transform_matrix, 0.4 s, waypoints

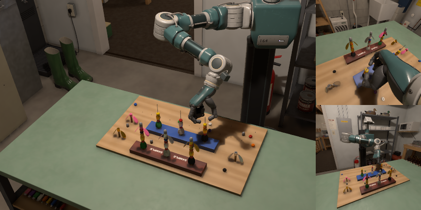R 600 -271 126, 39 22 -89, 33 -94 -8, 15, tips 17 24 107, 17 66 108, 7 43 70, -10 40 63, -21 40 57. Base. Camera 1659 -247 1054, -77 -14 -62, -13 99 -6
matrix: 0.857 0.333 0.394 0.600 0.265 -0.939 0.218 -0.271 0.442 -0.082 -0.893 0.126; gripper: 0.015; thumb: 0.017 0.024 0.107; index: 0.017 0.066 0.108; middle: 0.007 0.043 0.070; ring: -0.010 0.040 0.063; little: -0.021 0.040 0.057
base: 0.000 0.000 0.000

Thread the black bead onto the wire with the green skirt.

matrix: 0.877 0.329 0.350 0.639 0.281 -0.942 0.182 -0.254 0.389 -0.061 -0.919 0.154; gripper: 0.017; thumb: 0.017 0.025 0.106; index: 0.017 0.068 0.108; middle: 0.007 0.043 0.073; ring: -0.010 0.040 0.066; little: -0.021 0.039 0.059
